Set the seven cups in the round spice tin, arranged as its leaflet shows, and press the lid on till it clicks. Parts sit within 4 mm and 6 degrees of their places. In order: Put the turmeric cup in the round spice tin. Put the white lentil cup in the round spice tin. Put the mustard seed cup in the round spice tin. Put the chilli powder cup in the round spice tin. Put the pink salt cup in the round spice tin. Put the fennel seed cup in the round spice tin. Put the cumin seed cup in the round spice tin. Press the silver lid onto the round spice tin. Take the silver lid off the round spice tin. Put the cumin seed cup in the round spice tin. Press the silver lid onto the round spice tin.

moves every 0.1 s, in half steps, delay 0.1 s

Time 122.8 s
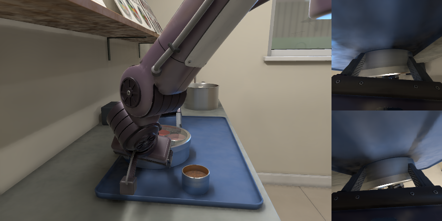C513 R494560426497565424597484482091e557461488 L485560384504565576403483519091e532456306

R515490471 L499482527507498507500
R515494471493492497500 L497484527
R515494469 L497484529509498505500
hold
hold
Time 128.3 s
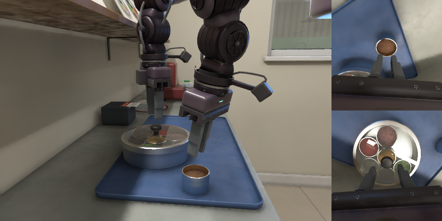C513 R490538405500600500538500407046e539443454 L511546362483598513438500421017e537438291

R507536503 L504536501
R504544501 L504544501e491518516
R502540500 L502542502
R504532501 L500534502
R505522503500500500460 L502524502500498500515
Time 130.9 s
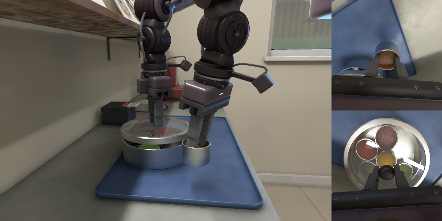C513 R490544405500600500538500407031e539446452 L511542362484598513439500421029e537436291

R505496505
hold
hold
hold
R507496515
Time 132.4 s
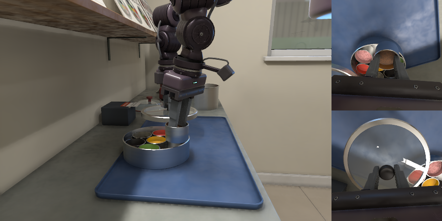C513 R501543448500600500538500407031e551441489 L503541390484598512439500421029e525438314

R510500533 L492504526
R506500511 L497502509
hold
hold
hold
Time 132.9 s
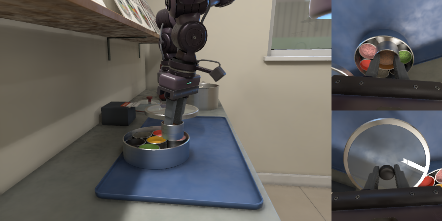C513 R502544454500600500538500407031e555440494 L501542395484598512439500421029e524440321

hold
hold
L502498498
R501498496
hold
R502496498 L502498498
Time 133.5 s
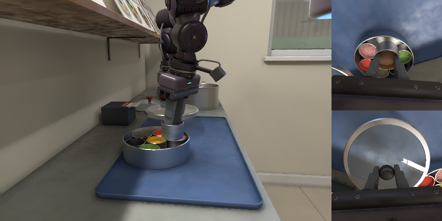C513 R502544454500600500538500407031e555441494 L501542395484598512439500421029e524439321

hold
hold
L502508498
L502518498
L504524499
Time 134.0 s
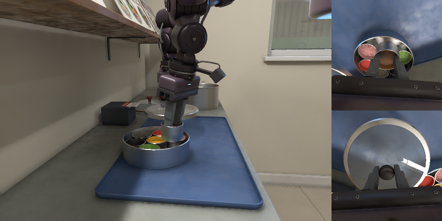C513 R502544454500600500538500407031e555440494 L501543395484598512439500421029e524440321

L502526500
L502530498
L502534498
L504536499
L504532499e500516514
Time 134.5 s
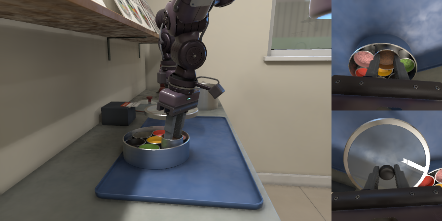C513 R502544454500600500538500407031e555440494 L501552395484598512439500421029e524445323

L502524500e500510512
L500514498500500500497
L502506498
L504502499
hold
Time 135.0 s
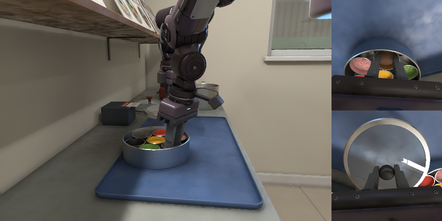C513 R502544454500600500538500407031e555440494 L501557395484598512438500421026e524448325

L502498498500500500496
L502498498
hold
hold
L504484499500500502495
L500468498
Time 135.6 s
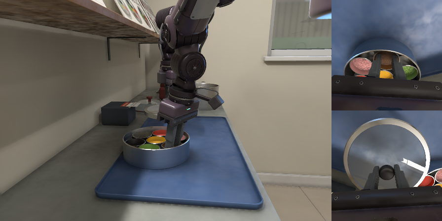C513 R502544454500600500538500407031e555440494 L501557395484598512438500421022e524448325

L483448493
L463438486
L446450483e495468497
L437470478e496478503
L453490484e497496509
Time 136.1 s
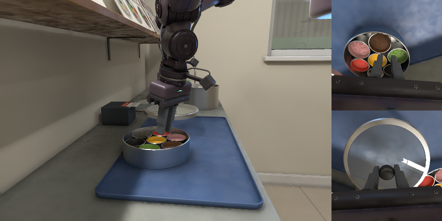C513 R502544454500600500538500407031e555441494 L493545393483598512438499421017e524441322

L474504490e498504511
L491506495
hold
hold
hold
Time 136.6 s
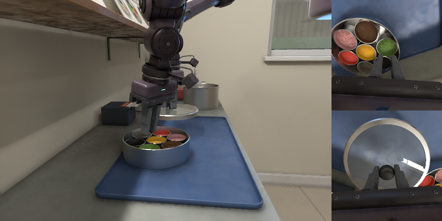C513 R502544454500600500538500407031e555441494 L486545391483598512438500421017e523440322

L502516498502500500500
L502536498
L504546497
L504544499500500500500
L504534501
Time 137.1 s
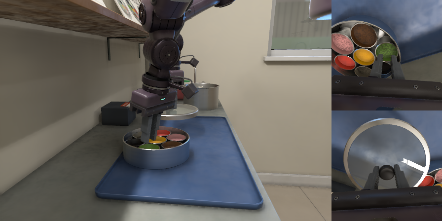C513 R502544454500600500538500407031e555441494 L486553391484598513438500421017e524446324

L502522500500500500516
L504510497
L504502499
hold
hold
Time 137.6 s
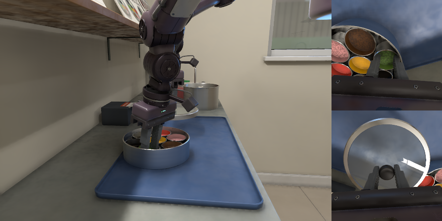C513 R502544454500600500538500407031e555441494 L486557391484598513438500421029e524448325

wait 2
L504496499
L506494499
L506496499
L506500499500500500490
L506502497500500500490
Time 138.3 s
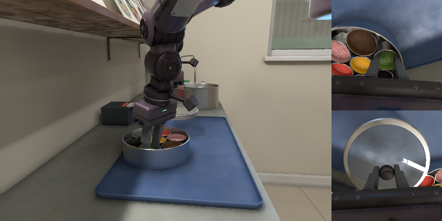C513 R502544454500600500538500407031e555441494 L486557391484598513438500421029e524447325

L504500497500500500490
L502500498500500502505
L502500500500500502503
hold
L502498498
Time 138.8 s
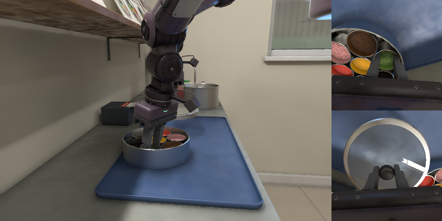C513 R502544454500600500538500407031e555441494 L487557391483598513438500421027e524448324

L502498498500500500494
hold
hold
R500492486 L502484500e495488509
R494488466 L504466497
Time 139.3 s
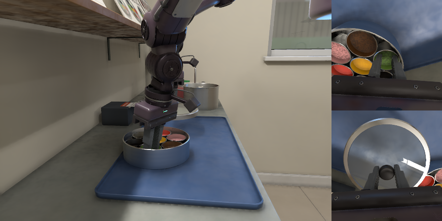C513 R502544453500600500538500407031e554441493 L487556391484598513438500421021e524446324

R487488437 L504440487
R485490413 L507424468
R480490398e458508422 L512426443
R477492392e458506412 L519438422
R479496392e463508405 L521448409
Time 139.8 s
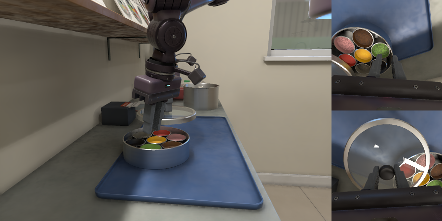C513 R496542430501600500538500407031e545442477 L489538380483598513438500421021e527436309

R480498396e471510402 L522456407
R482500406 L522466415
R484504420 L520478426500500498540
R490508445 L513490449500500498540
R495508470 L509498472498500500540
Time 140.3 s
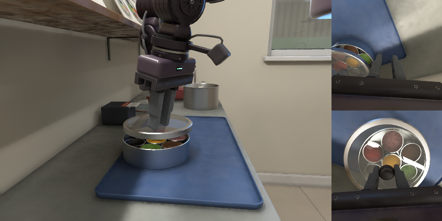C513 R491543407501600500538500407031e540445457 L493531359484598514439501421021e536431292

R499504492 L505500491498500500540
L502500500500500500540
L502500502500500500528
hold
R504496499
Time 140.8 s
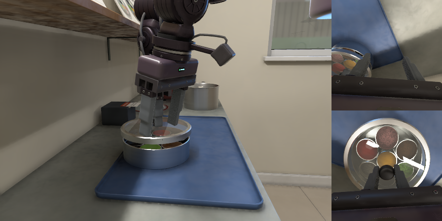C513 R490544405500600500538500407031e539446452 L493531356484598513438500421070e538431289

hold
hold
hold
hold
hold
R505498503 L503498504
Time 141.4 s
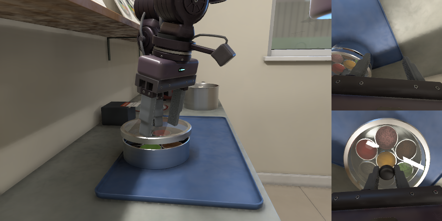C513 R490544405500600500538500407031e539446452 L493531356484598513438500421070e538431289

R505498505
hold
hold
hold
R502504500
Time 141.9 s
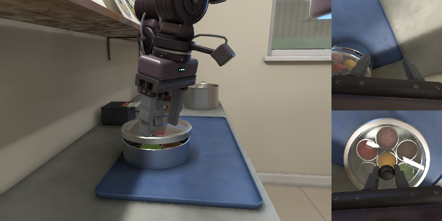C513 R490544405500600500538500407031e539446453 L493531357484598513438500421070e538431289

R502512500
R502512502
R502510502
R503508504
R505506503
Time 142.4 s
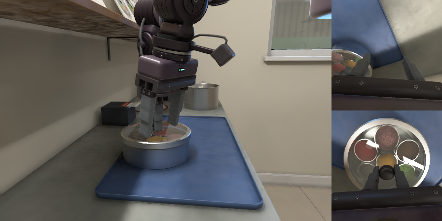C513 R490548405500600500538500407031e540448451 L493531357484598513438500421070e538431289

R504508501
R504510501
R504506501
hold
hold
